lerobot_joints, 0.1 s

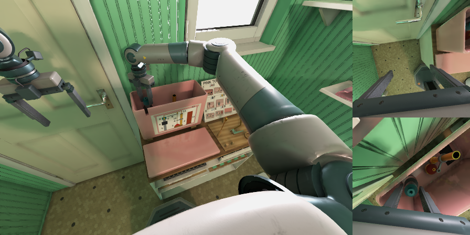R joints 96 15 -98 75 -83 85 -73, 693 -43 1018, 0 0 -100, -73 -68 0, 54. L joints 105 49 -89 110 -77 98 -118, 554 264 1134, 0 0 -100, 0 -100 0, 128. Torso joints 748. Base. Head -20 48. Camera 131 -25 1471, 63 -23 -75, -34 -94 0
{"right_j1.pos": 96.1, "right_j2.pos": 14.8, "right_j3.pos": -98.2, "right_j4.pos": 75.3, "right_j5.pos": -82.8, "right_j6.pos": 85.0, "right_j7.pos": -73.3, "right_grip.pos": 42, "left_j1.pos": 105.1, "left_j2.pos": 49.1, "left_j3.pos": -89.4, "left_j4.pos": 110.3, "left_j5.pos": -76.6, "left_j6.pos": 97.7, "left_j7.pos": -117.8, "left_grip.pos": 100, "t1.pos": 748.2, "forward.pos": 0.0, "left.pos": 0.0, "turn_left.pos": 0.0, "pan.pos": -19.9, "tilt.pos": 48.0}

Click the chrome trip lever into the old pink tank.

{"right_j1.pos": 96.9, "right_j2.pos": 14.8, "right_j3.pos": -97.8, "right_j4.pos": 75.2, "right_j5.pos": -82.2, "right_j6.pos": 85.8, "right_j7.pos": -73.4, "right_grip.pos": 42, "left_j1.pos": 105.1, "left_j2.pos": 49.1, "left_j3.pos": -89.4, "left_j4.pos": 110.3, "left_j5.pos": -76.6, "left_j6.pos": 97.7, "left_j7.pos": -117.8, "left_grip.pos": 100, "t1.pos": 748.3, "forward.pos": 0.0, "left.pos": -0.1, "turn_left.pos": 0.0, "pan.pos": -19.9, "tilt.pos": 48.0}
